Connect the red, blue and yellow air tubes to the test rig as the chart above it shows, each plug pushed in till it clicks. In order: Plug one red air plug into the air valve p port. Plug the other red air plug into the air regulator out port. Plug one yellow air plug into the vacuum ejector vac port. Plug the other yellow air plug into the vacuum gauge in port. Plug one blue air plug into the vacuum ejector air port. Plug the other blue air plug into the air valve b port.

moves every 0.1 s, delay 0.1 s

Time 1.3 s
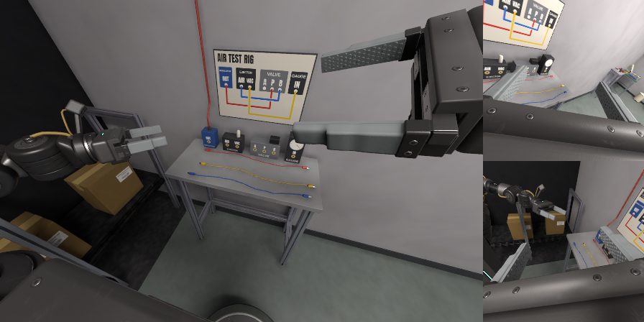C541 R519513297419529552542468585110e630516276 L450553340586507550550476417110e345544260

hold
B504500502
B514500508
B527500515
B540501523
B551501529
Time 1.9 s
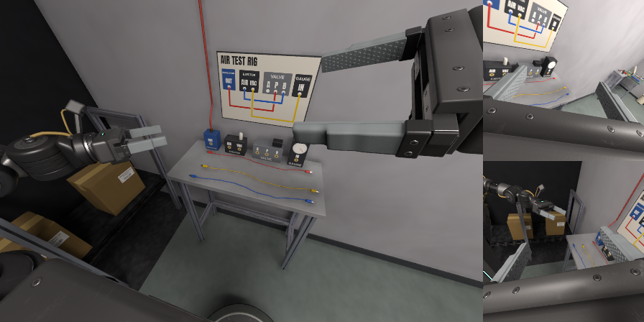C541 R519513297419529552543467584110e630516274 L450552340586507550550477417110e345544261

B559502532
L499501502 B561502533
B562502534
B558502531
B553501529
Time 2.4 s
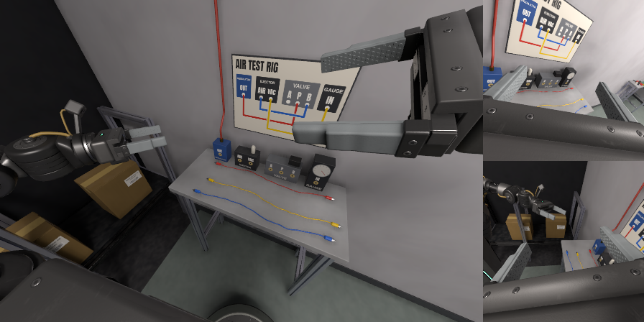C541 R519513298419529552543468585110e629516271 L449553340586507550550476417110e344544258

L500500500 B542501523
B531501517
L500498496 B517500510
hold
hold
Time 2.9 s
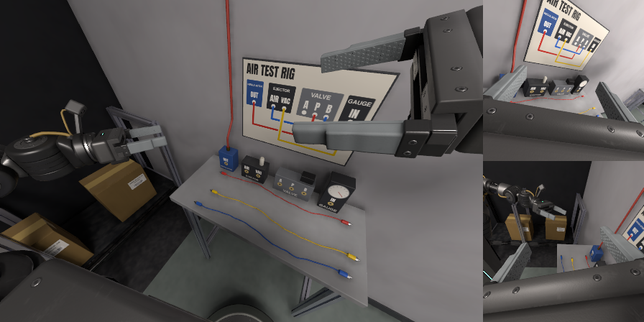C541 R519513297419529551542468585110e630516274 L449553340586507550550476417110e345544259

hold
hold
hold
hold
hold
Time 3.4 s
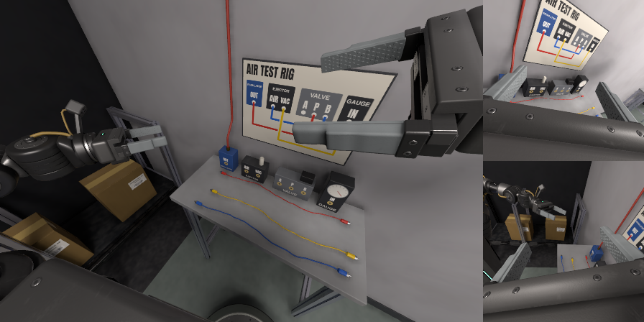C541 R519513297419529552543468585110e630516275 L450553340586507550550476417110e345544260

hold
hold
hold
hold
R502503501497501500500 L500502503499499500500
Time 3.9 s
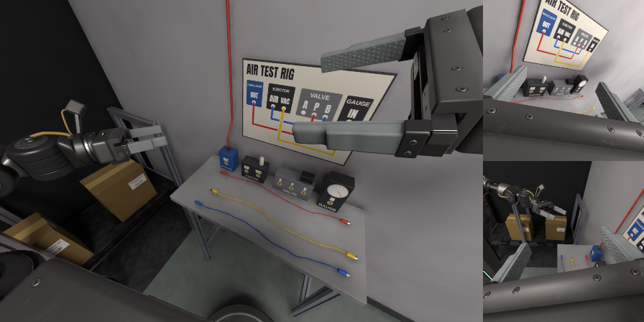C541 R519513297419529552543468585110e630516276 L450553340586507550550476417110e345544260

R504508502494503500494 L500506505498498501500
R508516505488506501500 L500512511495496501500
R511525508482509501488 L500517517491494501495
R516534511475514502500 L500524525487492502500
R520541512470517503493 L502530528483490502493
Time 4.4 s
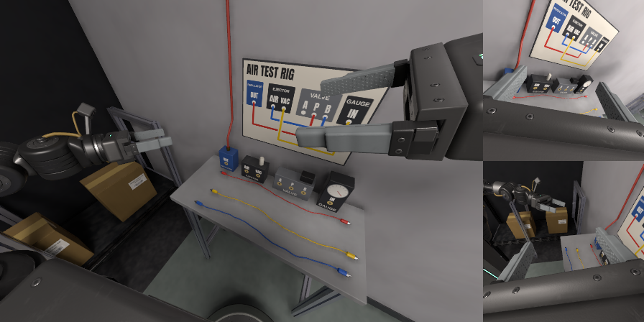C541 R522518299423536552549481585097e631516275 L449557344584511554555472421110e345544264

R523544512468520504500 L504533529480490502500
R525546511467522504493e508504494 L507534528478490502500
R527545510468523504500e508502491 L509534526477490502500
R528546508469525504492e510499487 L510534524476490502495
R528546507470526505500e509502489 L511533522476490503500
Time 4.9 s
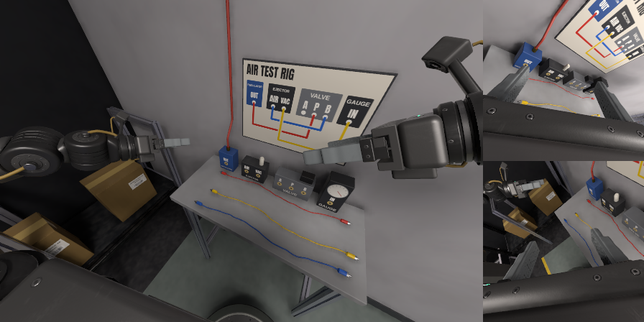C541 R534542305439561550576529558077e634518272 L452574359573535559568448447098e348549281

R528545506471527505493e509506493 L513533520475490504500
R530546505472528505500e508505492 L514533519475489505500
R530546504473528505492e508506492 L515534517475488506496
R531545503475530505500e508509494 L515533515476487507500
R531545502476531504493e507508495 L514532513477487509500
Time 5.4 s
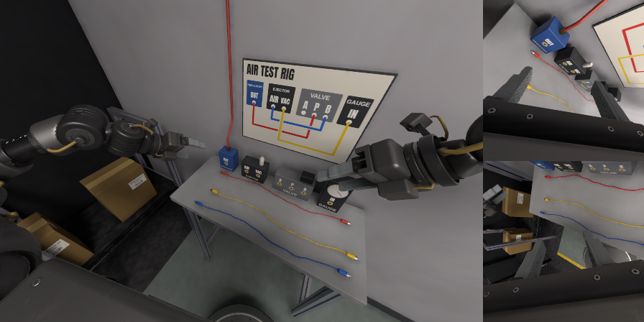C541 R547562308453577542586550505061e638521268 L458589368561560552576438481094e360555305

R532545501476532504500e507510495 L514532513478486510500
R532545501477532504492e507512496 L513532511479485511496e548491547
R533545502479532504500e507511494 L513532511480483512500e550483542
R533545503480533503500e506512496 L512531510482482514500e552477539
R534546503481534502500e505517499 L510530510484481515500e557475536
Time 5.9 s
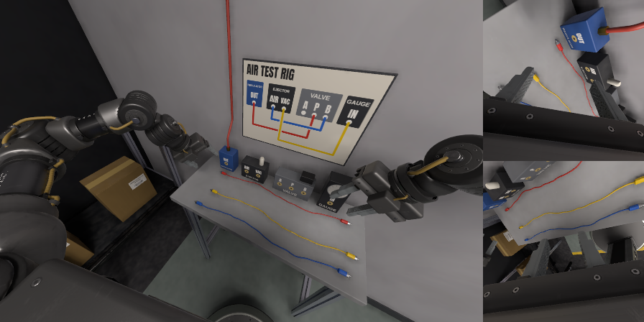C541 R564587309467590529564544437046e642527265 L465606374536586535585454525090e381553328

R534546505482535502500e504516501 L509529510486480516500e561475530
R534546508483535501500e503513502 L508528510489479517500e564476527
R534545511484535501500e501515504 L508528510492479517500e568479523
R534546514485535500500e500521507 L506526511495478518500e570484519
R534545518487534500500e498523510 L506525512498478518500e574487513
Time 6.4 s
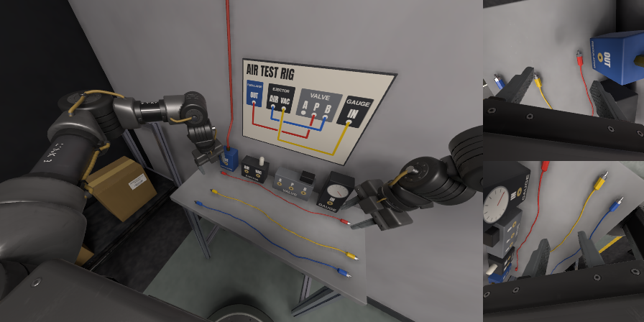C541 R580609313478596517514520403046e644534265 L469621379501597523578485561090e411542343

R533544523488533499500 L505523512501478518500e574491508
R532542526490532499500 L505521512504479517500e573496503
R527536525492528498500 L504517511506482515500e565501499
R521528523494522498500 L503513509507486512500e552506497
R513519517496514499500 L502510506505491508500e536505496
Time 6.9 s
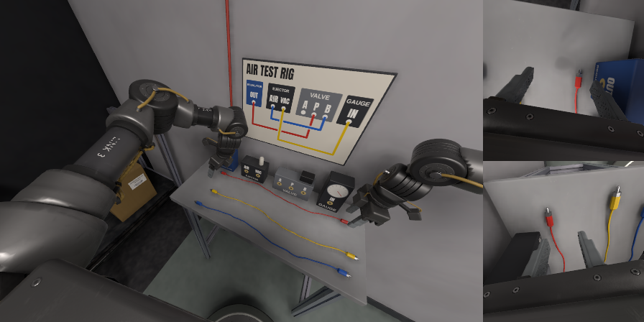C541 R594628323485599509466503406046e641545271 L471630385469593520556501583090e445538346

R508511512498509499500 L501506503504495505500e523504497
R503504506 L500502502502498502500e511500498
hold
hold
L500500499500500500500
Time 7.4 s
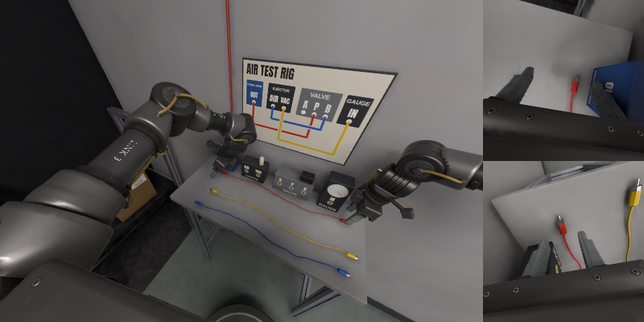C541 R598634328488599507452500412046e639548275 L472633387460589522548500588090e456540345

R500500500
hold
R500501500500501500491
R500503499
R500508498500500501489
R500514497
R501519497
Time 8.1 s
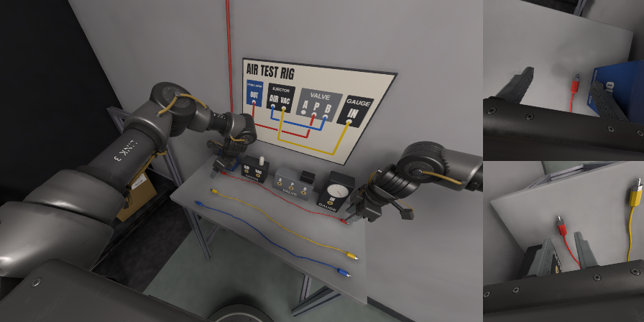C541 R598634328488599507452500412035e639549275 L472633387459589522548500588090e456540345

R501520497
R500518498500501500500
R500512499
R499507499
R499502498
